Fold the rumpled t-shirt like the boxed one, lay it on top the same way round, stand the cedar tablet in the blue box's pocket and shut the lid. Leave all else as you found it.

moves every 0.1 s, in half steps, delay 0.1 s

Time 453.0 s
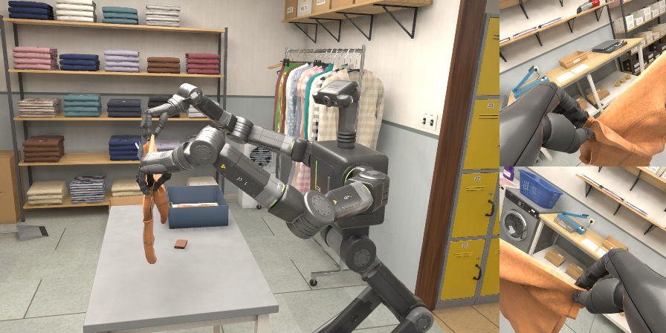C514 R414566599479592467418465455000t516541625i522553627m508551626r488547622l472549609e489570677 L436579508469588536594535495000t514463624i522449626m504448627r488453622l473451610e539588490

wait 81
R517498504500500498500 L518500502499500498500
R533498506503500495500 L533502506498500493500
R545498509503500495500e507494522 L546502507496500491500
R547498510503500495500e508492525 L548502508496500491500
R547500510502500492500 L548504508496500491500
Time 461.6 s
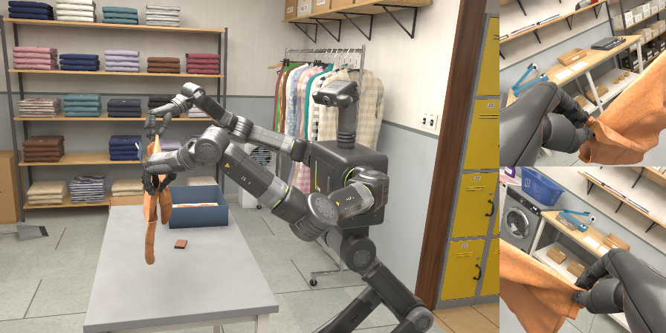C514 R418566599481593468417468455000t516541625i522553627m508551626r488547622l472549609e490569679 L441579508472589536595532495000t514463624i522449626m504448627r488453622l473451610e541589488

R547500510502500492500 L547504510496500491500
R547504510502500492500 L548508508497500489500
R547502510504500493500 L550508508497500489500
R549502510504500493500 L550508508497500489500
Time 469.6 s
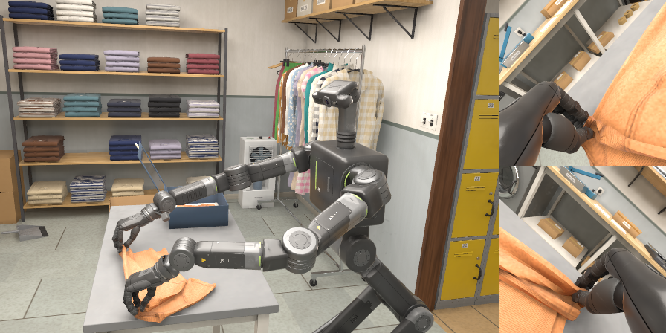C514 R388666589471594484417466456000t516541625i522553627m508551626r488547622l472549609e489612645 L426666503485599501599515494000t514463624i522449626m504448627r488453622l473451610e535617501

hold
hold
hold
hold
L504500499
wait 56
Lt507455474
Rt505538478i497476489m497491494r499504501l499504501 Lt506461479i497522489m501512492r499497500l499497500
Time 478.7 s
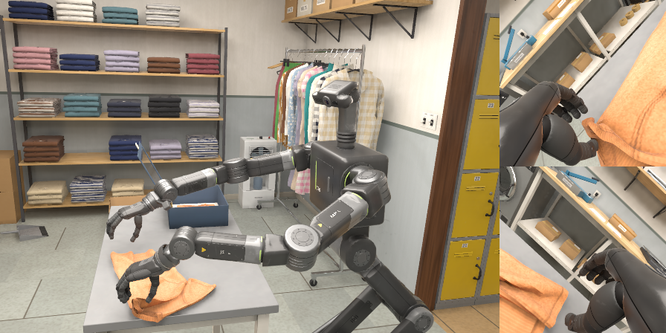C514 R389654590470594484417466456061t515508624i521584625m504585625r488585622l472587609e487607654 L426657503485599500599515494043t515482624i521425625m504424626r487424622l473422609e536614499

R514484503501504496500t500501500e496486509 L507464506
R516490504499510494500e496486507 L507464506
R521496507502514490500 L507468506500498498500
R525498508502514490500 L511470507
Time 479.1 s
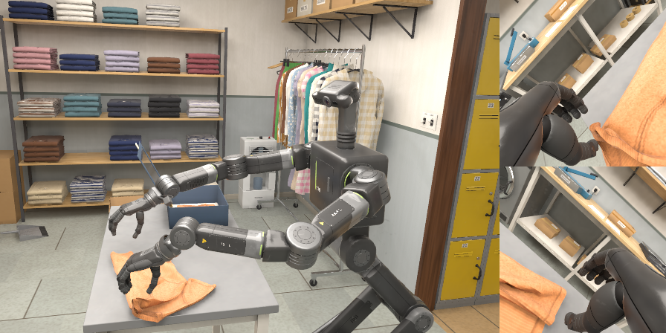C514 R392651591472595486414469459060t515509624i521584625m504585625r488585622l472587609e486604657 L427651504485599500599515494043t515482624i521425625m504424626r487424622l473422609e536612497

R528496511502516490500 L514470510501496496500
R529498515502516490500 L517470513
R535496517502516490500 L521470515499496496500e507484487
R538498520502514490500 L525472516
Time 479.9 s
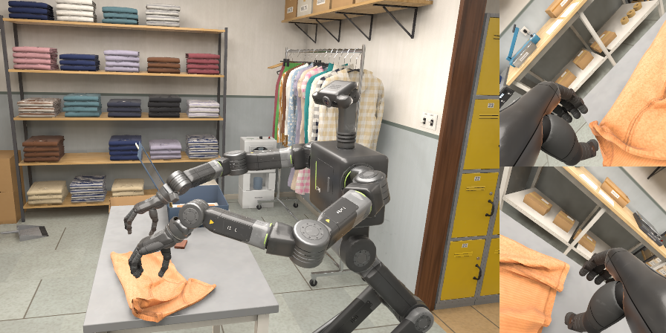C514 R405651597483598494404482477060t515509624i521584625m504585625r488585622l472587609e486602667 L435641509489599500599511498043t515482624i521425625m504424626r487424622l473422609e540608492

R555500528502514490500 L539478526501496496500
R556500530502514490500 L541480527
R556500530503514488500 L541482527501498496500
R556500530502514490500 L543484527499498496500
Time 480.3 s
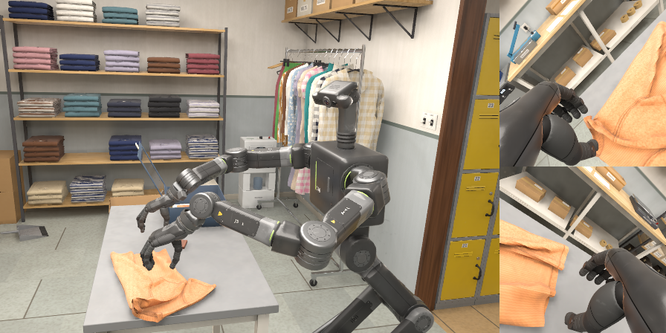C514 R415652602489599496402488486060t515509624i521584625m504585625r488585622l472587609e487601674 L442637513491600500600509501043t515482624i521425625m504424626r487424622l473422609e543607489

R558500531502514490500 L543488527
R558500533502512490500 L543490527499496496500
R556500532502510490500 L541492527
R556500530502510492500e509492531 L541492527e513494489
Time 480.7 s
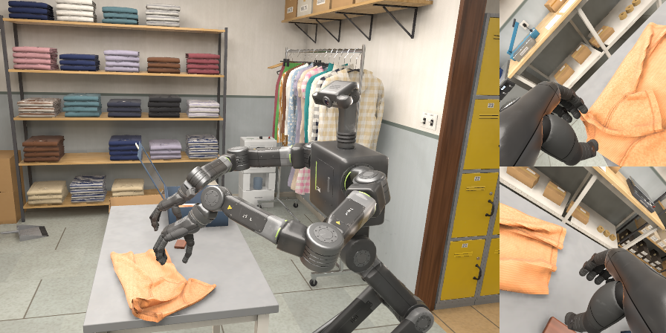C514 R426652608495600498400494495060t515509624i521584625m504585625r488585622l472587609e489601681 L450635518493600499600507503043t515482624i521425625m504424626r487424622l473422609e547607486

R552500529502510492500 L539494524500498498500
R551500527502510492500 L537494524
R536500519501508494500 L527496517500498498500
R520500511 L515498508
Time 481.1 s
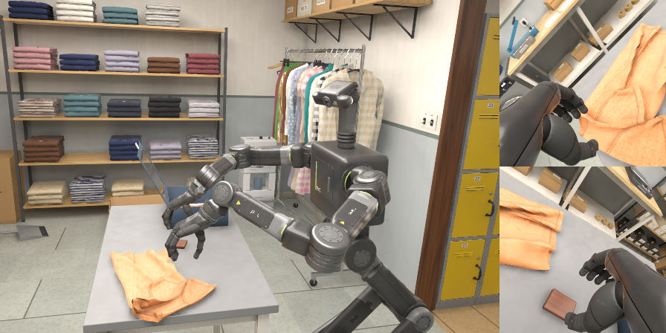C514 R436653614499600500400499502060t515509624i521584625m504585625r488585622l472587609e491600687 L457634523494600499600506504043t515482624i521425625m504424626r487424622l473422609e550607484

L503498503500500498500
hold
L501498502
R502498500
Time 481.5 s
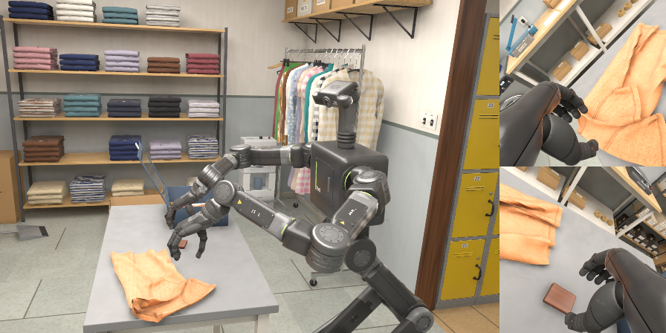C514 R437653614500600500400500503060t515509624i521584625m504585625r488585622l472587609e491600688 L458635523495600500600505504043t515482624i521425625m504424626r487424622l473422609e550607484

R502506500
R500516500
R500526498
R500528498
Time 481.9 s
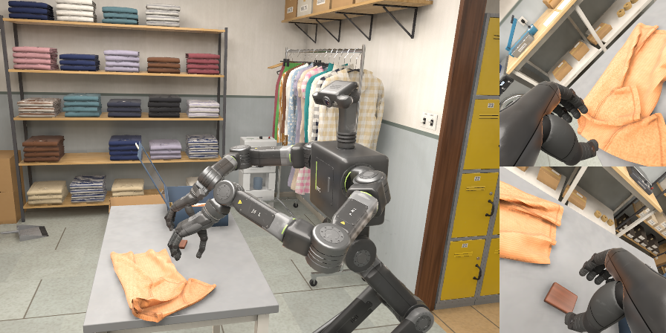C514 R437655614500600500400500503060t515509624i521584625m504585625r488585622l472587609e491601688 L458634523495600500600505504043t515482624i521425625m504424626r487424622l473422609e550607484

R500528498
R500528500
R500530498
R500528498
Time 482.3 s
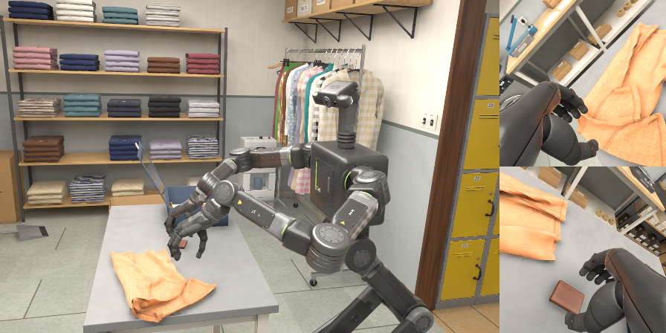C514 R437661614500600500400500503060t515509624i521584625m504585625r488585622l472587609e491604687 L458635523495600500600505504043t515482624i521425625m504424626r487424622l473422609e550607484

R500524498
R502520500
hold
R501502502500500500500
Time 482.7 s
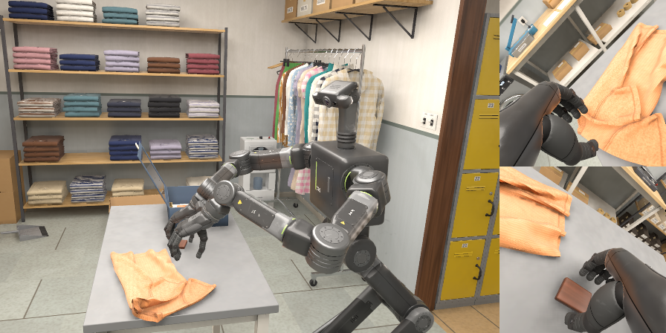C514 R437666613500600500400500503060t515509624i521584625m504585625r488585622l472587609e491607686 L458635523495600500600505504043t515482624i521425625m504424626r487424622l473422609e550607484

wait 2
R502498500
R502500500
R502504500
R502506500
R502506500
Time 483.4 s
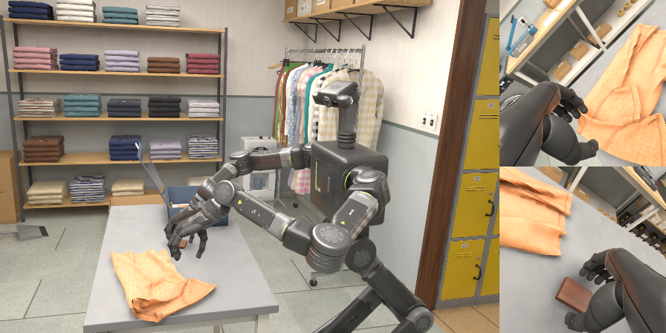C514 R437666613500600500400500503060t515509624i521584625m504585625r488585622l472587609e492607686 L458635523495600500600505504043t515482624i521425625m504424626r487424622l473422609e550607484

R500506500e499496496
R502506500
R502504500
R501506502
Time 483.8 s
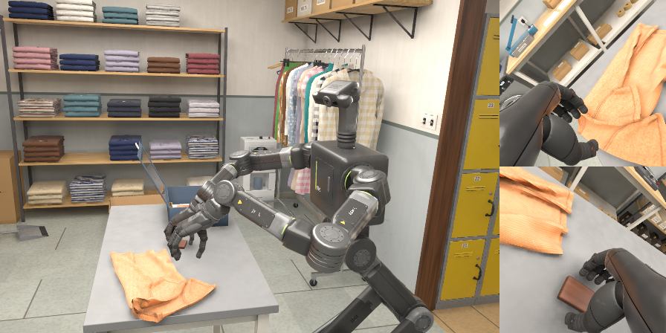C514 R437668613500600500400500503060t515509624i521584625m504585625r488585622l472587609e492607686 L458634523495600500600505504043t515482624i521425625m504424626r487424622l473422609e550606484

R501506502
R502506500
R502504500
R502498500
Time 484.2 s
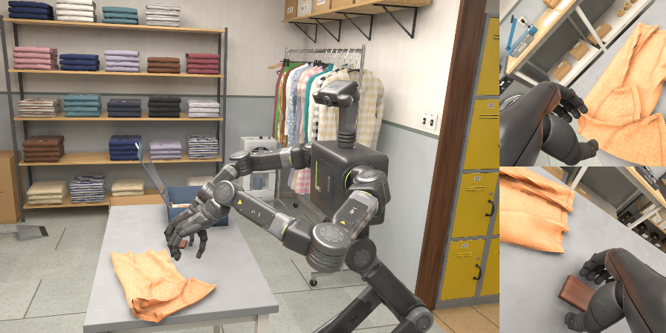C514 R437669613500600500400500503060t515509624i521584625m504585625r488585622l472587609e492608686 L458635523495600500600505504043t515482624i521425625m504424626r487424622l473422609e550607484

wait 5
Rt500502500i500498500m500499500r500499500l500497500
Rt500507500i500493500m500493500r500493500l500492500
Rt500512500i500488500m500488500r500488500l500487500
Rt500512500i500488500m500488500r500488500l500488500
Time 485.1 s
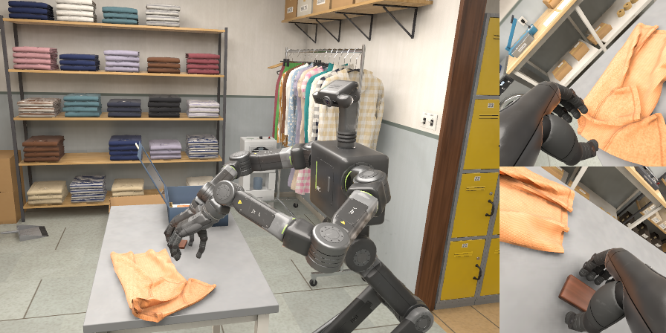C514 R437669613500600500400500503056t515511624i521582625m504583625r488583622l472583609e492608686 L458635523495600500600505504043t515482624i521425625m504424626r487424622l473422609e550607484

R502498500t500511500i500489500m500489500r500489500l500495500
Rt500502500i500499500m499500500r500495500l500497500
Rt501507498i500498499m500501499
Rt501513497i500496499m500500499r500498499
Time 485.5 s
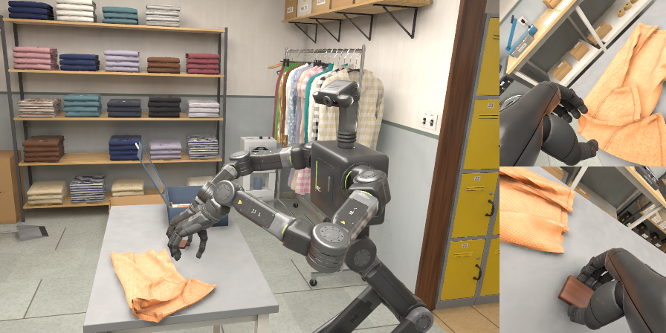C514 R437669613500600500400500503037t515519625i521572626m504571625r487570622l472573609e492607686 L458635523495600500600505504043t515482624i521425625m504424626r487424622l473422609e550607484

Ri500494499
Rt500513498i500491499m500496500r500497499l500498500
Rl500497500
Rr500498499
Rt499514497
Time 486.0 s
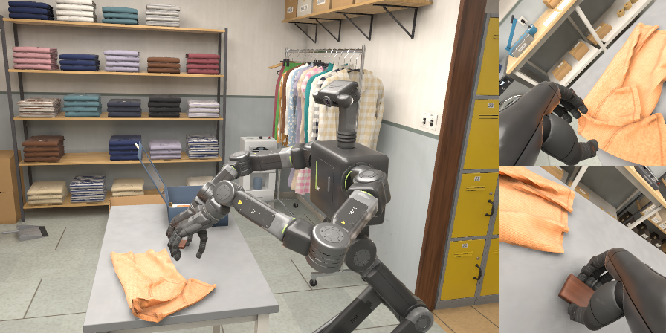C514 R437669613500600500400500503035t516521624i521572626m504572625r487571622l472570609e492608686 L458635523495600500600505504043t515482624i521425625m504424626r487424622l473422609e550607484

Ri500492498
hold
hold
R503482503
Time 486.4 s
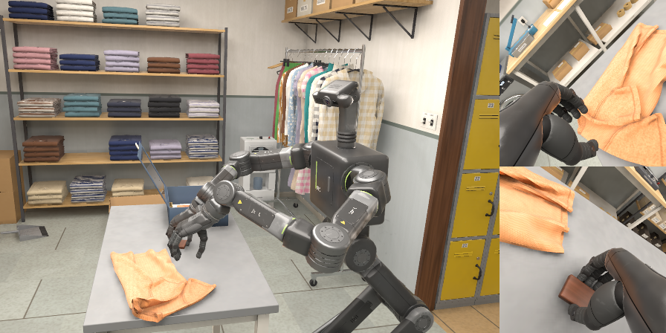C514 R437669613500600500400500503035t515521624i521572625m504572625r487571621l472569609e492608686 L458635523495600500600505504043t515482624i521425625m504424626r487424622l473422609e550607484

R507468504
R509462504
R514474503500498500500
R517486508500494500500
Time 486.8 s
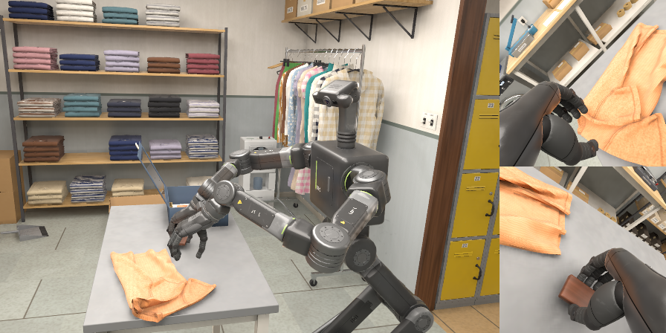C514 R438665614500600500400500503035t515521624i521572625m504572625r487571621l472569609e492606687 L458635523495600500600505504043t515482624i521425625m504424626r487424622l473422609e550607484

R521492514500490500500
R528496521500486500500
R533496527500486500500
R539498532500486500500
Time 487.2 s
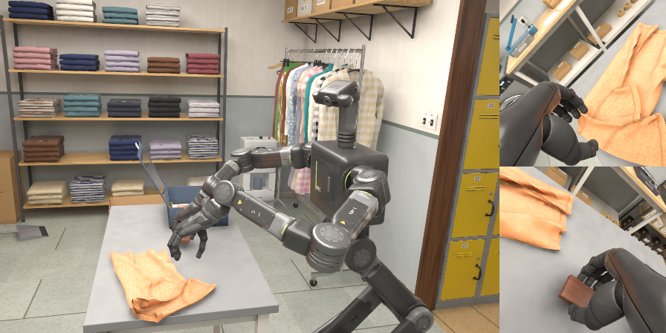C514 R441663616500600500400500497035t515521624i521572625m504572625r487571621l472569609e493605691 L458635523495600500600505504043t515482624i521425625m504424626r487424622l473422609e550607484

R543498535498486500500
R546498540500486500500
R549498543500484498500e532486555
R551498545500484498500e536486556
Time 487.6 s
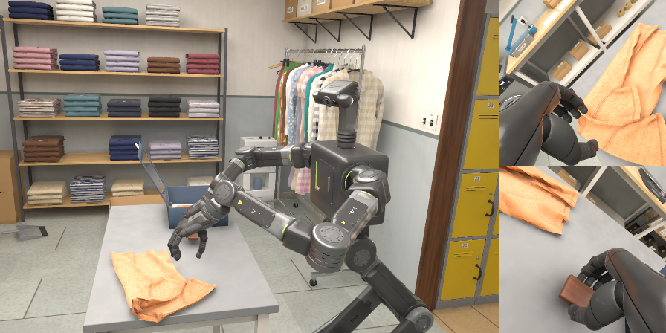C514 R449663622500600500401500488035t515521624i521572625m504572625r487571621l472569609e498605701 L458635523495600500600505504043t515482624i521425625m504424626r487424622l473422609e550607484

R552498548500484500500e541484560
R552498548500486500500
R553498546500486500500 L502498500
R549498543500486498500m500496498r501499500
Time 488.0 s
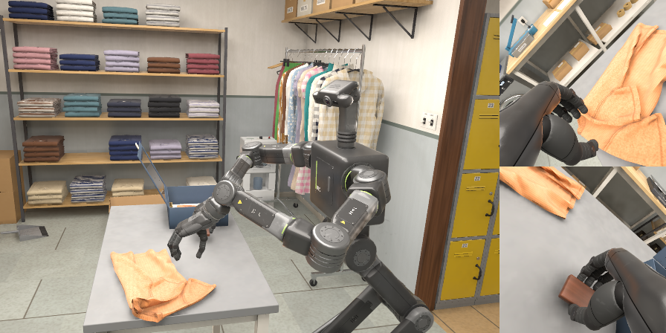C514 R459663631500600500403500477035t515521624i521572625m504572625r487571621l472569609e506602712 L458635523495600500600505504043t515482624i521425625m504424626r487424622l473422609e550606484

R546498538500486500500
R543498535498488500500
R540500530500490500500
R536508528500490498500
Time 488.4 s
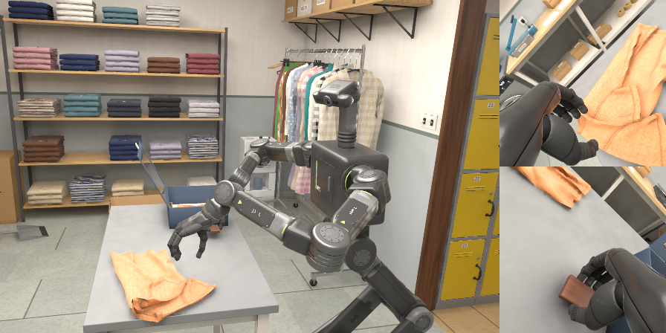C514 R467663639500600500405500469035t515521624i521572625m504572624r488572622l472569609e515600721 L458635523495600500600505504043t515482624i521425625m504424626r487424622l473422609e550607484

R533514525500492500500
R530518522500494500500
R527516517500494500500
R518510511
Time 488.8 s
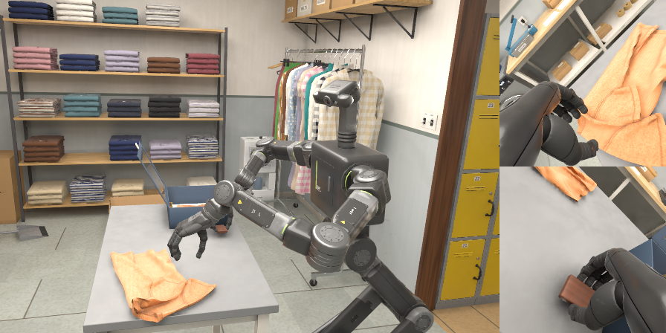C514 R474666644500600500407500464035t515521624i521572625m504572624r488572622l472569609e521599726 L458635523495600500600505504043t515482624i521425625m504424626r487424622l473422609e550607484

hold
hold
hold
hold
hold
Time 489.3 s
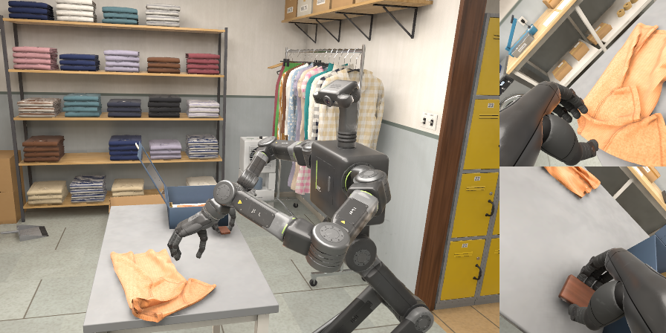C514 R476667645500600500407500462035t515521624i521572625m504572624r488572622l472569609e523599728 L458635523495600500600505504043t515482624i521425625m504424626r487424622l473422609e550607484

hold
R500498498
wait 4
R500500500
R500502500
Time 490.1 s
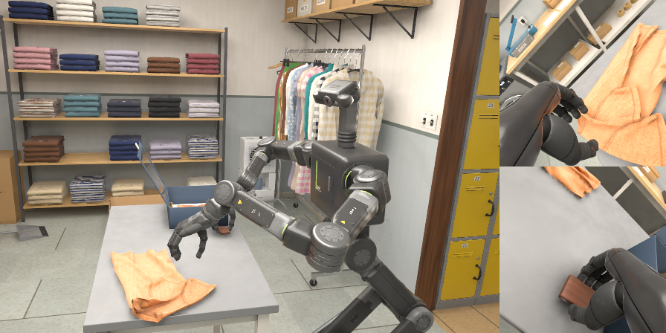C514 R476667645500600500407500462035t515521624i521572625m504572624r488572622l472569609e523599728 L458635523495600500600505504043t515482624i521425625m504424626r487424622l473422609e550607484

R502504500
R502504500
R502504500
R502504500
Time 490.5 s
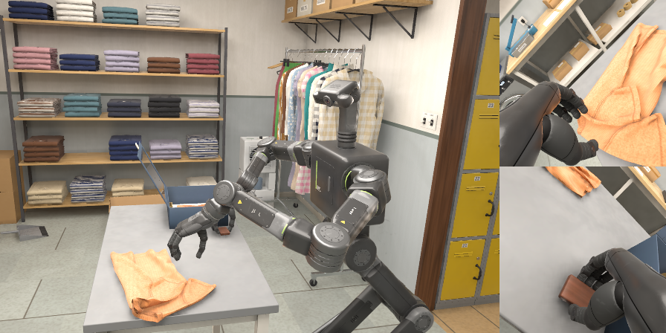C514 R476668645500600500407500462035t515521624i521572625m504572624r488572622l472569609e523599727 L458635523495600500600505504043t515482624i521425625m504424626r487424622l473422609e550607484

R502504500
R502504500
hold
R502498500
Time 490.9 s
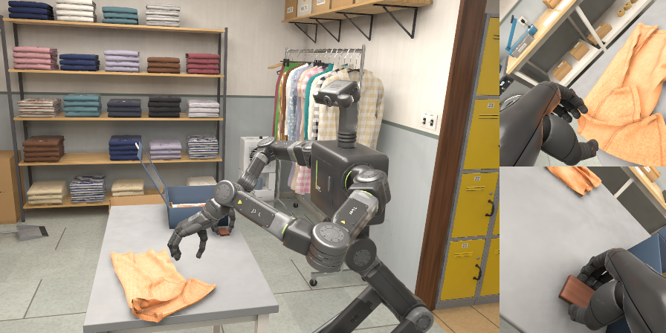C514 R476669645500600500407500462035t515521624i521571625m504572624r488572622l472569609e523600727 L458635523495600500600505504043t515482624i521425625m504424626r487424622l473422609e550607484

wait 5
Rt501509498i500495499m500497499r500499500
Rt500502500i500499500m500499500r500499500
Rt500499500i500501500m500501500r500501500l500501500
Rt500499500i500502500m500502500r500502500l500502500
Rt500499500i500502500m500503500r500503500l500503500
Rt500498500i500503500m500503500r500503500l500503500
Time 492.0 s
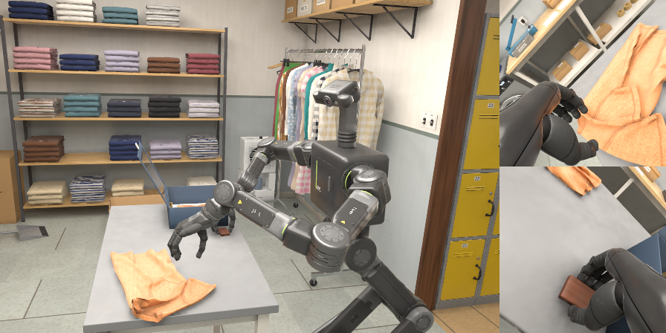C514 R476669645500600500407500462039t515519624i521573625m504573625r488572622l472569609e523600727 L458635523495600500600505504043t515482624i521425625m504424626r487424622l473422609e550607484

Rt500494500i500507500m500506500r500507500l500509500
Ri500508500l501510500
Ri500507500m500504501r500505500
Ri500505500l500505500
